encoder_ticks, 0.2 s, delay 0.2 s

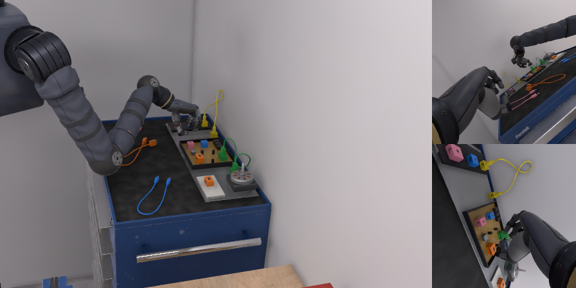R joints 20 11 -23 103 -24 -89 10, 564 -249 87, 3 -53 -85, 100 -5 6, 11, tips 18 28 106, 17 66 108, 6 43 74, -10 40 66, -22 39 60. L joints -30 36 -8 129 101 -22 -76, 367 114 122, 50 -55 -67, -45 50 -74, 8, tips 17 -30 106, 18 -64 108, 6 -43 74, -10 -40 66, -21 -39 60. Torso joints 894. Base. Camera -522 -1375 841, 65 61 -45, 70 -71 6
2270,2176,1785,3223,1774,1039,2167,11,18,28,106,17,66,108,6,43,74,-10,40,66,-22,39,60,1710,2458,1959,3516,3198,1803,1181,8,17,-30,106,18,-64,108,6,-43,74,-10,-40,66,-21,-39,60,894,0,0,2048

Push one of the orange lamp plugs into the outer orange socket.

2303,2103,1791,3195,1747,907,2426,11,18,28,106,18,65,108,6,43,74,-10,40,66,-21,39,60,1709,2456,1960,3514,3201,1801,1177,9,17,-30,107,17,-64,108,6,-43,74,-10,-40,66,-21,-39,60,895,0,0,2048
